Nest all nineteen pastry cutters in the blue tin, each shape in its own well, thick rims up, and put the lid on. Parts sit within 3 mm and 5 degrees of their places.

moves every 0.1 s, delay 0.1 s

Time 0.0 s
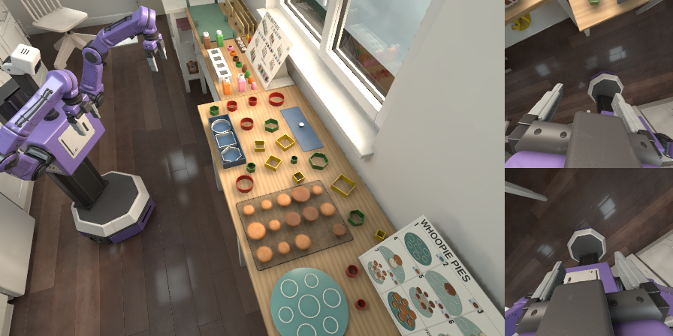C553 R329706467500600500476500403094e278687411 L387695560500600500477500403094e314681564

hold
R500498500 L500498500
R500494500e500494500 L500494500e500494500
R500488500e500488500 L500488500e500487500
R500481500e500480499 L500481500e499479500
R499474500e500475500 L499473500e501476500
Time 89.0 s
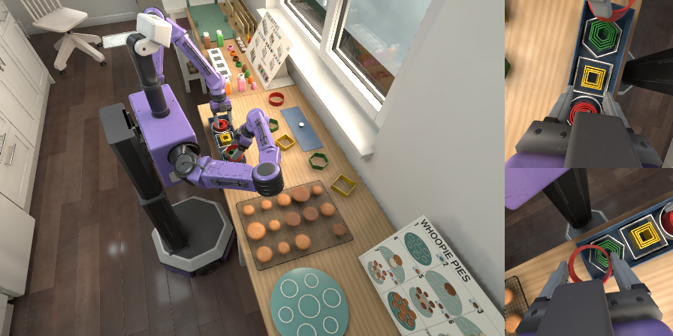C553 R474742468450587499501501600078e512679389 L464742510512595471407500463057e398632543

R475500574502519500500 L492487569507490504500e457530557
R474500573501518500500 L492487570507490504500e453547569
R474500574501518500500 L491488572507489504500e454558567
R475500573501518500500 L491488572508488504500e458563558
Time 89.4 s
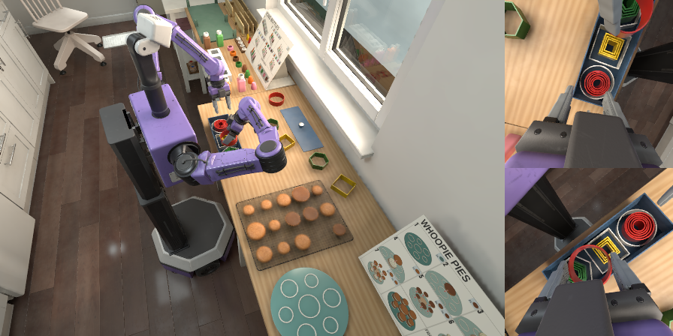C553 R466742492451587510522501598078e513676410 L462737532511597479412499453057e383645563

R475501572501518500500 L491488572508488504500e466562545
R477502567502517500500 L492487571508489504500e472557534
R482506553502514500500 L491487570507489505500e479548524
R488510537501510500500 L491487570507489505500e486537516
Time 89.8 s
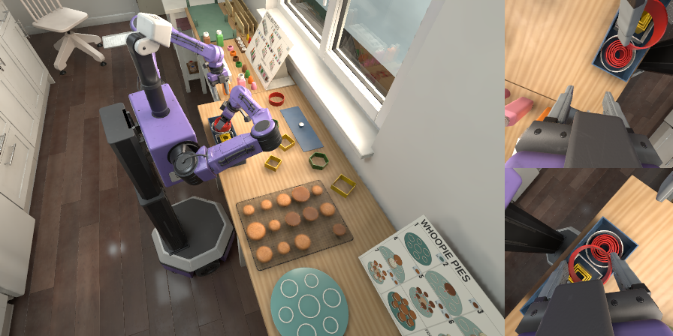C553 R458743515454587519540501592078e508675429 L459733556509599487418500442057e372664577

R494510520501506500500 L491487569506489506500e492530512
L491487569506489506500e496526510
L491487567506489506500e501525510
L491488564506490505500e504522509
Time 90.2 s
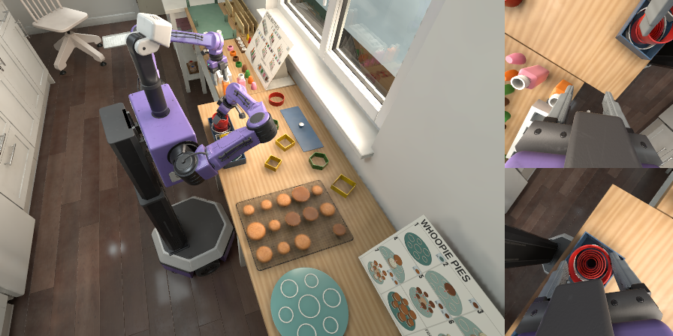C553 R456746522456587523546500589078e507675433 L456729578505600494426500433057e370674581

L492490553505492504500e505516507
L494493539504494503500e506511505
L496496523
hold
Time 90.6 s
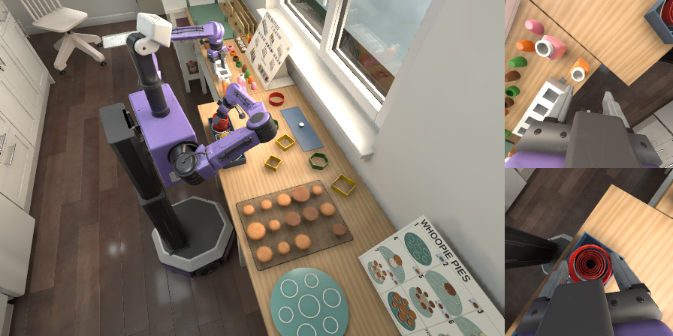C553 R456746522456587523546500589078e507675433 L454725595501600499432500426057e371679582

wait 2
L500500500
hold
R500505500
R499514499
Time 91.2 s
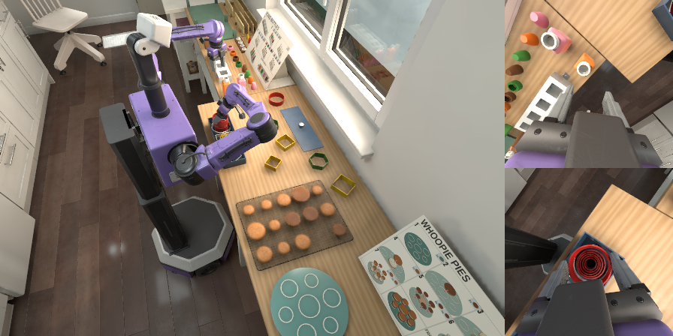C553 R456746522456587523546500589078e507675433 L454725596500600500433500426057e371679583

R499523499
R500529499
R500527499
R500522499
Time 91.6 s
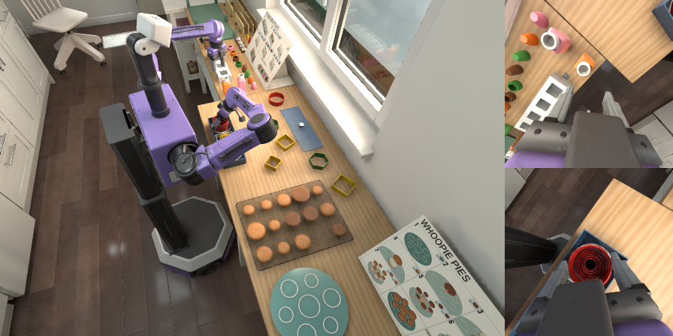C553 R456753522456587523546500589078e507679434 L454725596500600500433500426057e371679583

R500515499
Re501506501
hold
hold
